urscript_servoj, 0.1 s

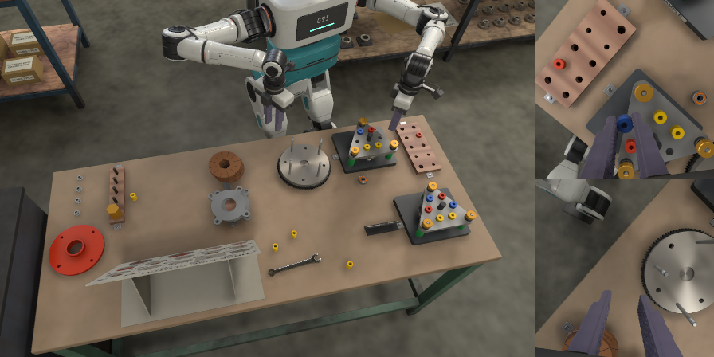R joints 138 66 -125 122 -70 89 122, 359 -300 162, 0 0 -100, 95 31 0, 37. L joints 95 15 -82 69 -89 101 -91, 541 73 153, 0 0 -100, 57 -82 0, 21. Torso joints 300. Base. Camera 1119 -705 1157, -48 24 -84, 45 89 0
servoj([2.4037, 1.1554, -2.1843, 2.1346, -1.2232, 1.5531, 2.1352]) # right
rq_move(182) # right
servoj([1.6666, 0.2597, -1.4315, 1.2025, -1.5452, 1.7562, -1.5807]) # left
rq_move(214) # left
set_torso([0.300])
set_base([0.000, 0.000, 0.0000])

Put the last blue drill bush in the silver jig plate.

servoj([1.6388, 0.2213, -1.4417, 1.2270, -1.5545, 1.7278, -1.5113]) # left
rq_move(255) # left
